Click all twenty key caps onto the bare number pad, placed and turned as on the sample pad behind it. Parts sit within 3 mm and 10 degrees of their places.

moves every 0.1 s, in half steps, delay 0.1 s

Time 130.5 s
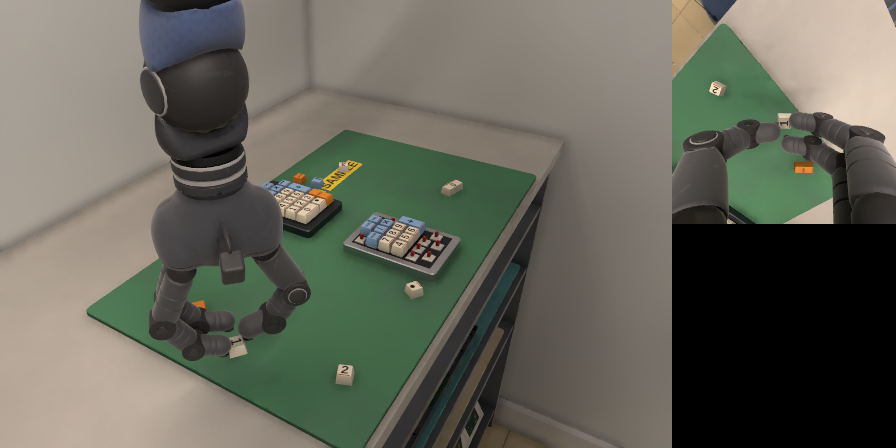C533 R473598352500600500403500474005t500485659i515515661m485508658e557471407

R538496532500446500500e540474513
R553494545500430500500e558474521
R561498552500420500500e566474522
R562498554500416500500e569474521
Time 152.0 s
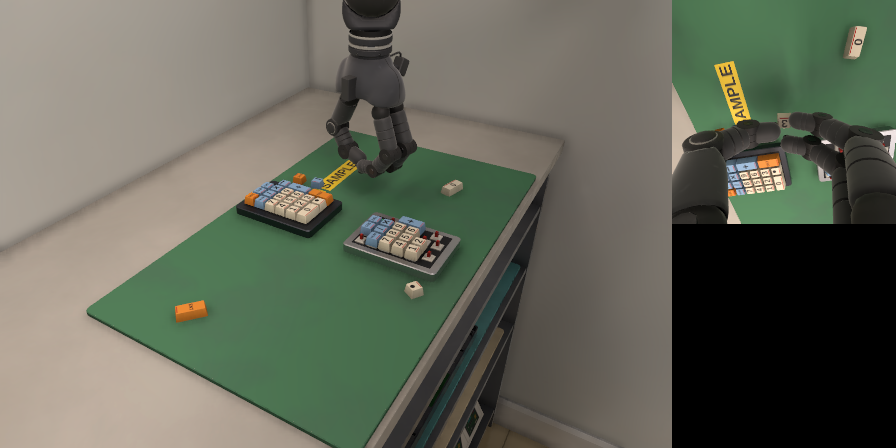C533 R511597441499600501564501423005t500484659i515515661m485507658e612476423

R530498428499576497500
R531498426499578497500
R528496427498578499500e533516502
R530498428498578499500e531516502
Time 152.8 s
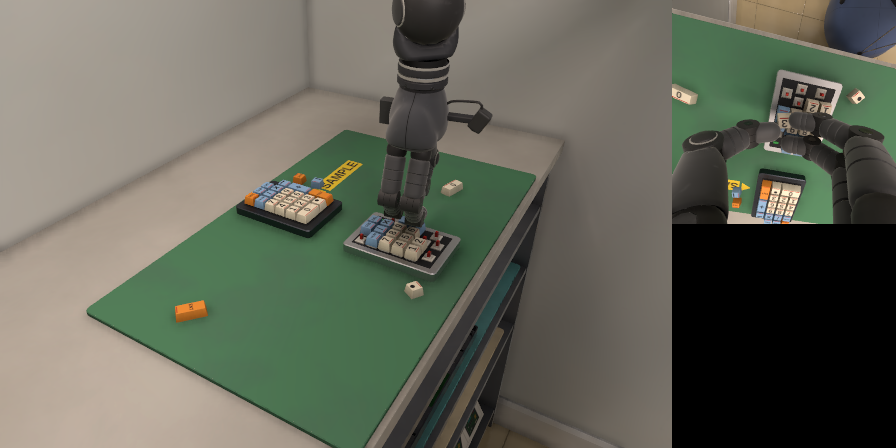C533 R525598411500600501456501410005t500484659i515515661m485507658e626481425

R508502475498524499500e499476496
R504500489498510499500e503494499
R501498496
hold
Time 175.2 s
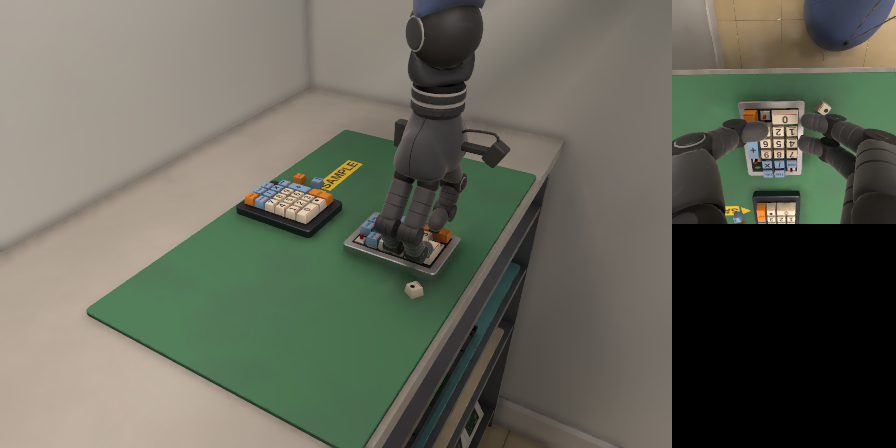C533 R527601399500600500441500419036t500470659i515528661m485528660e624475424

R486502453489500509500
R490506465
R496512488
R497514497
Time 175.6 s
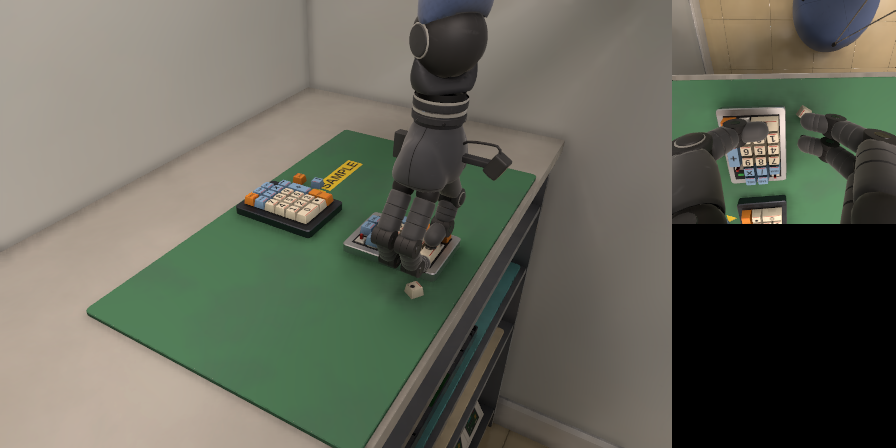C533 R525602392496600495441494419036t500470659i515528661m485528660e625478424

R497514497t500500501
R497514497497500501500
hold
Rt500500504
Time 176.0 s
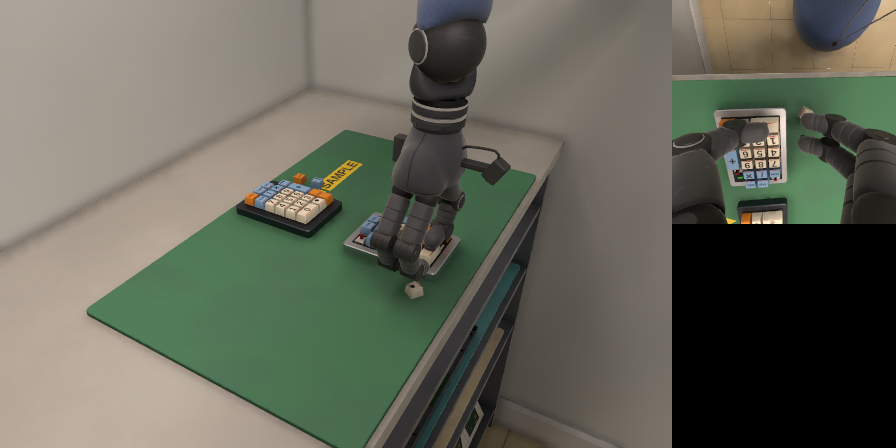C533 R525603392496600495441494420035t500471656i515528661m485528660e624479424

R497510495
R497508495
R497492495503498499500t500499505
R496478492505496497500t500502504i500495500m500496500
R493476489506480496500t500504500m500495500e480472496
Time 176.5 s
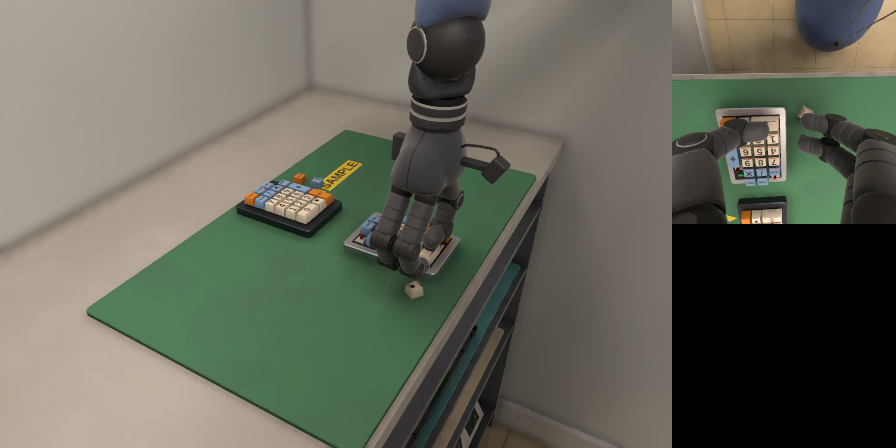C533 R525602392497600497442496419035t500471660i515528661m485528660e623478424

R494480485506458496500t500506498i500494500m500495500
R494490481503440497500i500495499m500495500
R492496479502428501500t500503499
R492498479500426500500t500498500i500499500m500499500e484486497
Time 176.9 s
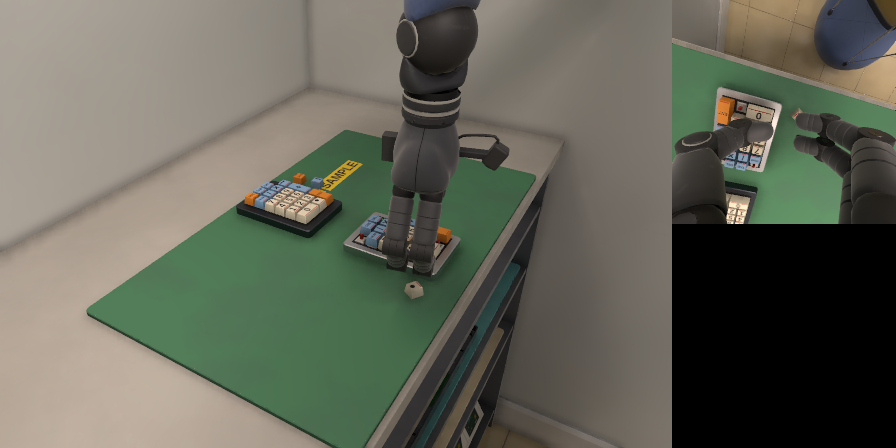C533 R523599388500600500481500402023t500477659i515521660m485521660e617473423

R490498478500426500500t500500499i500498499m500498499e480482496
R489496477500424500500t500502500i500499500m500499500
R490498478500426500500t500502499m500498499
R493508483500442500500t500502500m500500501
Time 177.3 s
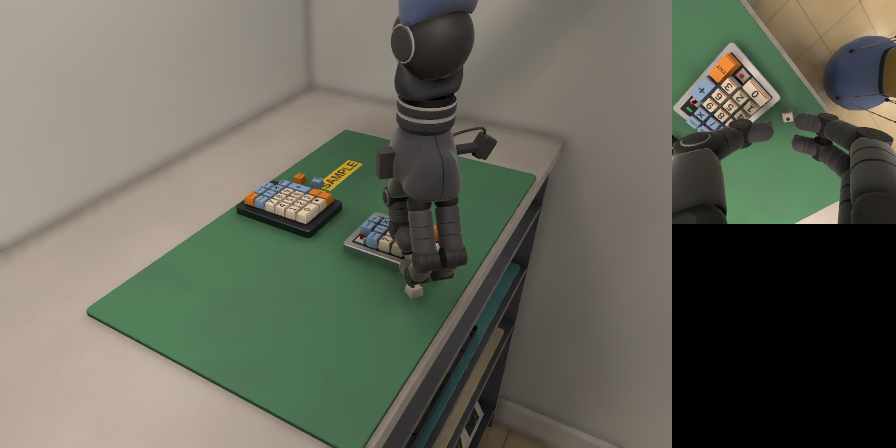C533 R521599384500600500538500407020t500477658i515520660m485520660e612469422

R496516488500460500500
R498510493500480500500m500501500
hold
hold
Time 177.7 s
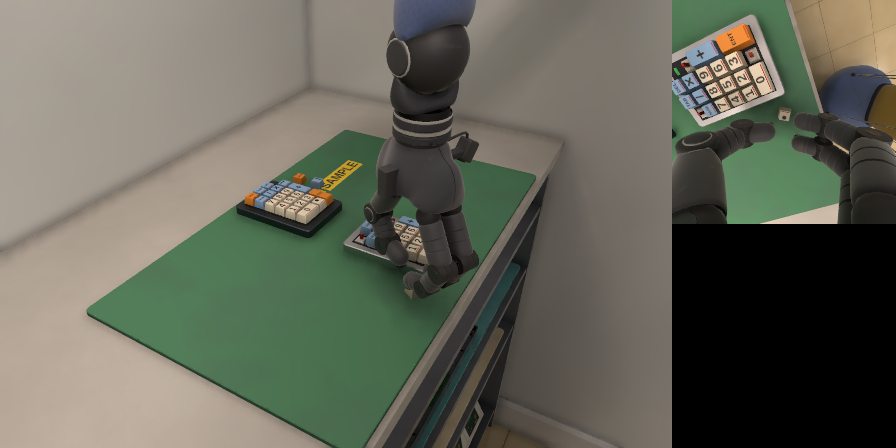C533 R521602383500600500555500416020t500478658i515520660m485520660e610470422

R499516496e497512503
R499534496t500502499i500499499m500498499e492520504
R499532497t500500501i500500501m500500501e496524505
R499518497t500502500i500499500m500499500
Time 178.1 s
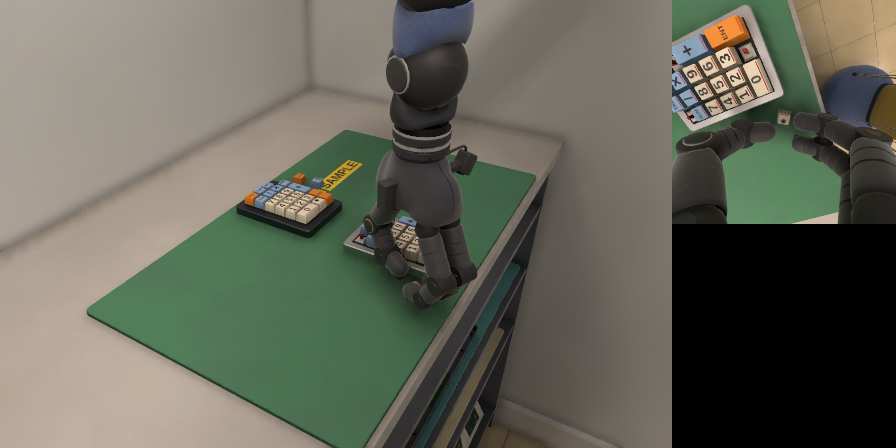C533 R521607383500600500554500416019t500479658i515520660m485520659e609472422

R499506497t500500501
hold
hold
Rt500504500i500496500m500496500
Rt500505499i500495500m500495500
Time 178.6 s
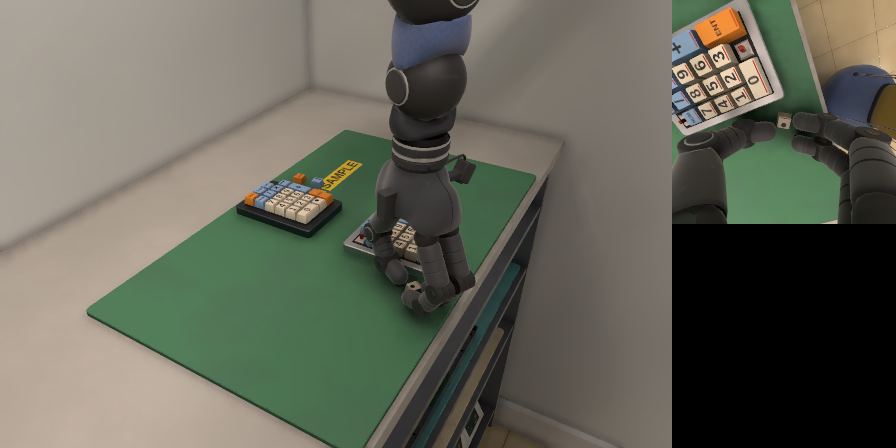C533 R521608383500600500554500416018t500479659i515519660m485520660e608474423

hold
Rt500504500i500495500m500495500
Ri500495500m500495500
Rt500498500i500500499m500495500
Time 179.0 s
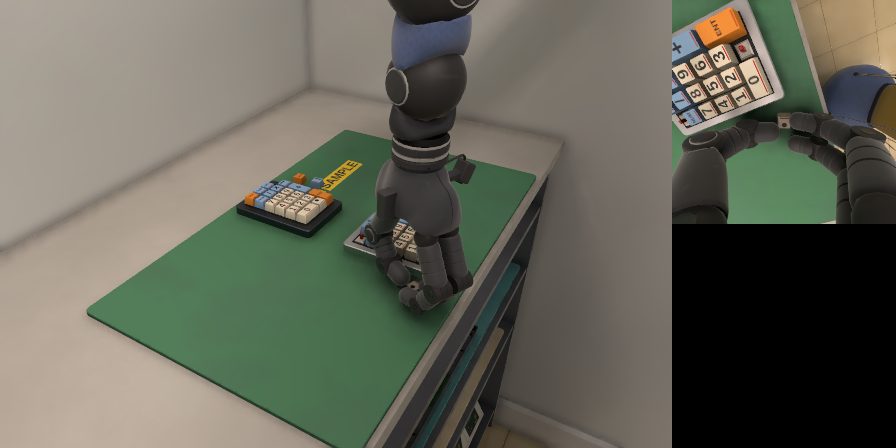C533 R521608383500600500554500416009t500484659i515515660m485515660e608474423

Ri500500499m500495500
Rm500495500
Rt500503499i500498500m500500499
Rt500505498i500496499m500500499
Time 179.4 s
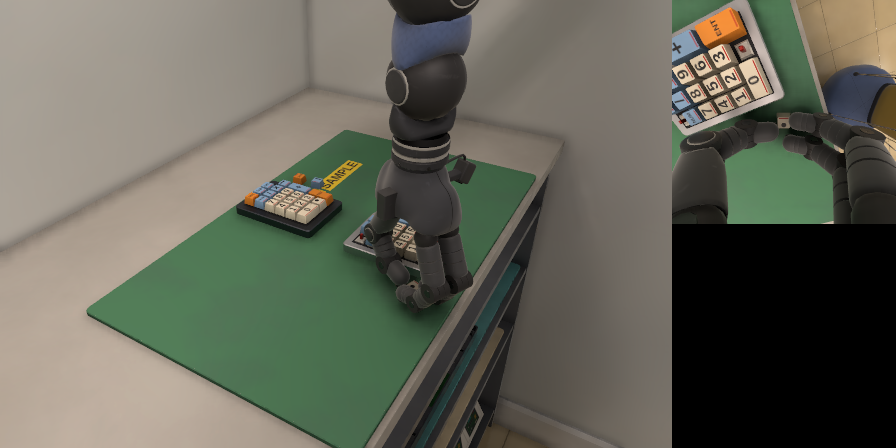C533 R521608383500600500554500416007t500482659i515515660m485508660e608474423

Rt500506500i500495500m500499500
Rt500501499i500499499m500499500
Rt500503498i500497498m500498500
Rt500504497i500495497m500497499
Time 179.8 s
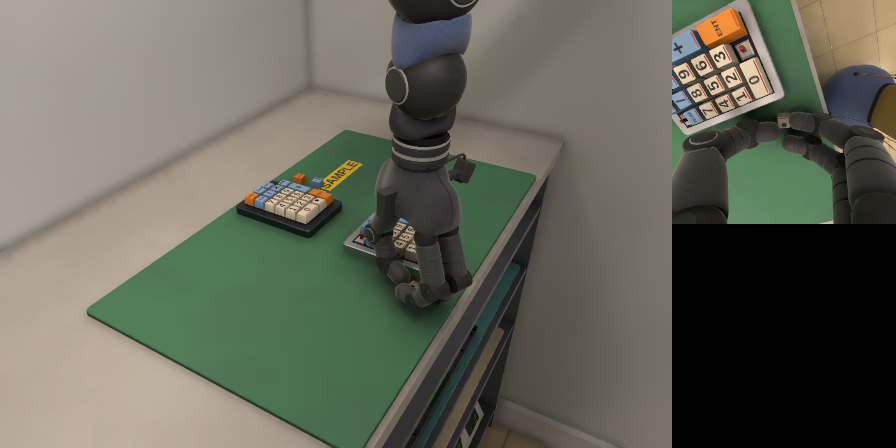C533 R521608383500600500554500416005t500484659i515515661m485508659e608474423

R499496497
R499488497t500505498m500497499
R501476498t500505497
R501454498i500494497
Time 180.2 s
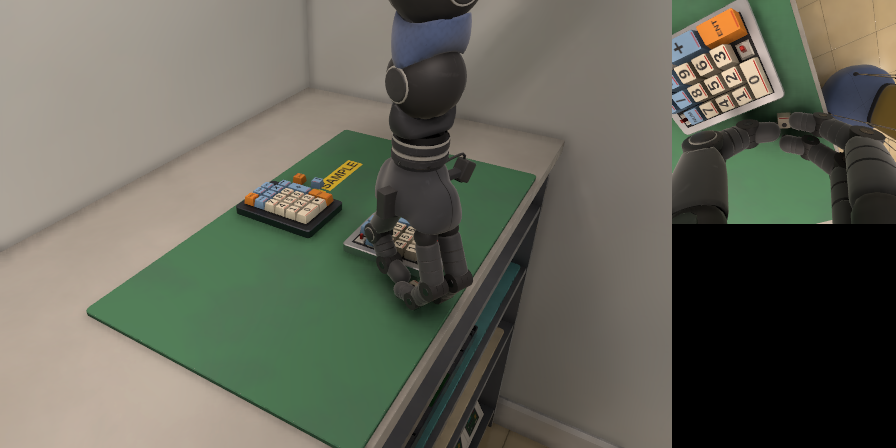C533 R521607383500600500554500416003t500484659i515515661m485505658e609473423

R499440497t500505497i500493497m500499500
R499456496
R499484496
hold
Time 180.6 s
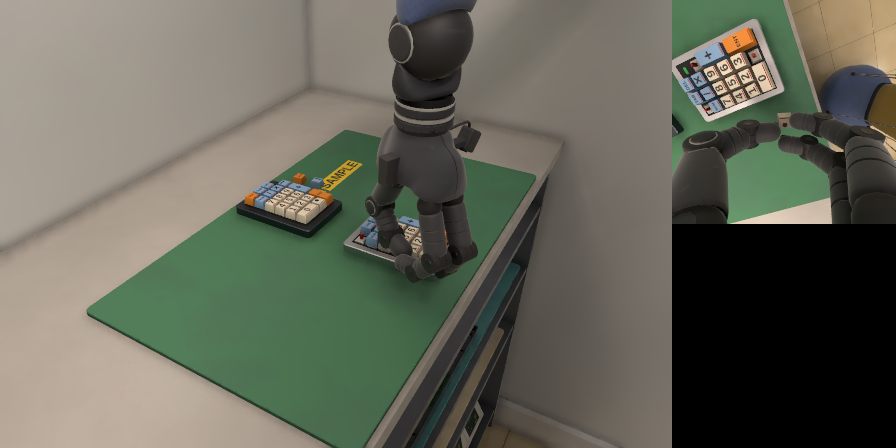C533 R521598383500600500554500416003t500484659i515515661m485504658e611468422

hold
hold
R501498498
hold
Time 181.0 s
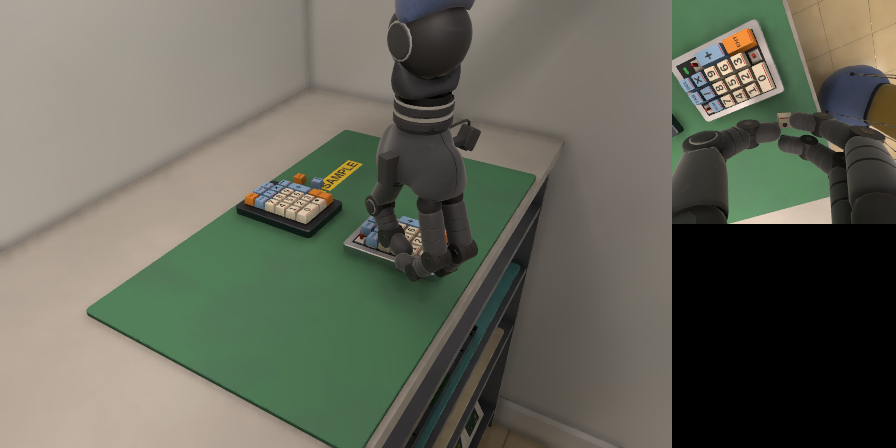C533 R521598383500600500554500416003t500484659i515515661m485504658e611468422

R501498498
hold
hold
R506498513500526500500e518502502
R515496530500554500500e535506503
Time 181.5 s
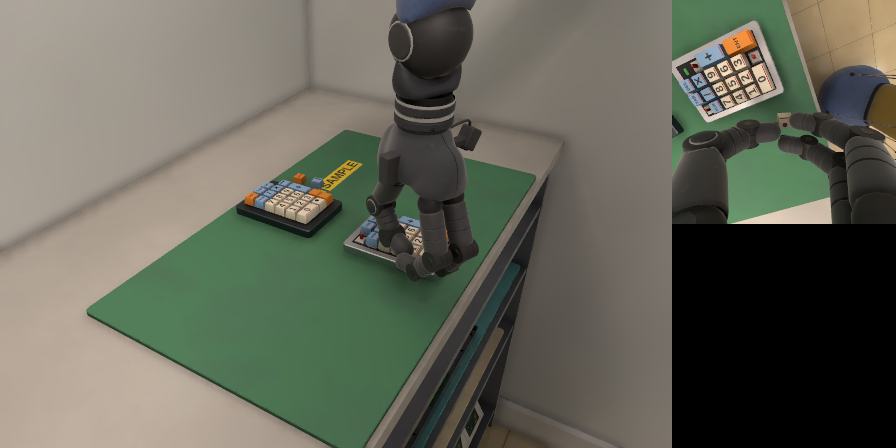C533 R521598383500600500552500415003t500484659i515515661m485504658e611468422

R522496543500572500500e547514505
R524498550500582500500e549520506
R523498552500588500500e549522506
R523498552503588499500e547518505
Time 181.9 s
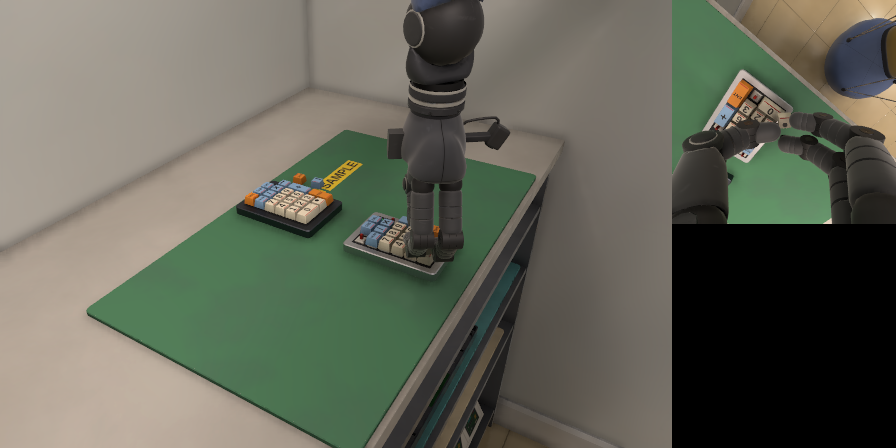C533 R526598394500600499497499400003t500484659i515515661m485504658e620470422

R521504545503578499500e537522504
R517508537501566498500e532522504
R511506523500544500500e518518502
R504502512502524501500
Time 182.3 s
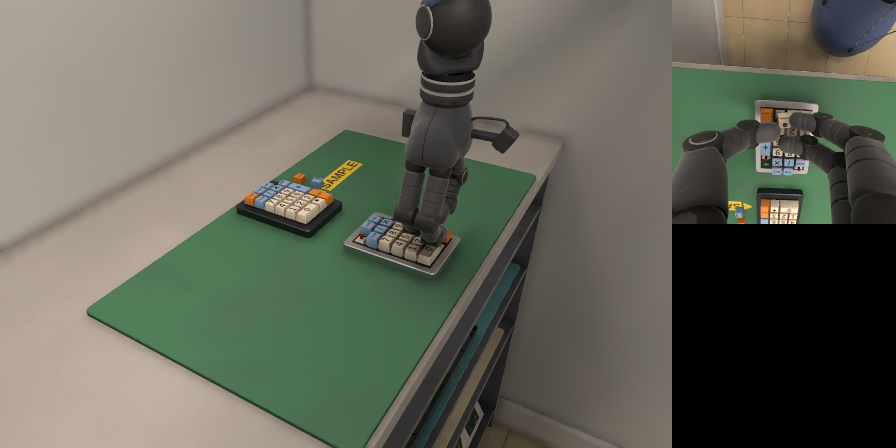C533 R530599404500600499444500417003t500484659i515515661m485504658e628474423

R501500503502510501500
R501498498
hold
hold
hold
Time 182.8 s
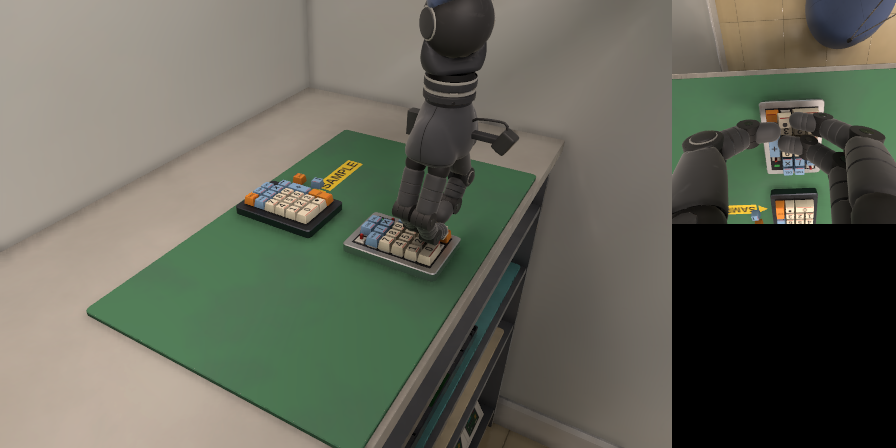C533 R531600405500600500439500421003t500484659i515515661m485504658e630475423

Rt500504499i500492496
hold
R497496495
Rt500506497i500492496m500499500
hold
